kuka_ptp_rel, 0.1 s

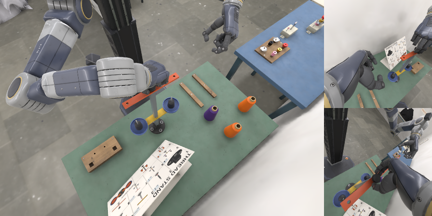R joints 46 83 -64 89 118 -101 -61, 411 -147 450, -1 1 -100, -39 92 1, 31, tips 15 24 124, 24 70 125, 6 69 125, -10 40 66, -21 39 59. L joints 62 64 -60 119 85 -77 45, 415 106 463, -16 -60 -79, -96 26 0, 23, tips 17 -20 107, 17 -73 108, 6 -44 74, -10 -40 66, -21 -39 60. Torso joints 691. Base. Camera 657 -282 900, -33 23 -92, 61 79 -1

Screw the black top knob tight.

R: PTP_REL {A1 0.79, A2 0.66, A3 -0.84, A4 0.54, A5 0.48, A6 1.35, A7 0.64}
R: GRIP(23.6)
R: SET_thumb({thumb_x 0.0, thumb_y 1.4, thumb_z 0.0})
R: SET_index({index_x 0.0, index_y -1.5, index_z 0.0})
R: SET_middle({middle_x 0.0, middle_y -1.3, middle_z 0.0})
L: PTP_REL {A1 0.01, A2 0.01, A3 0.01, A4 0.07, A5 -0.01, A6 -0.01, A7 0.06}
L: GRIP(23.1)
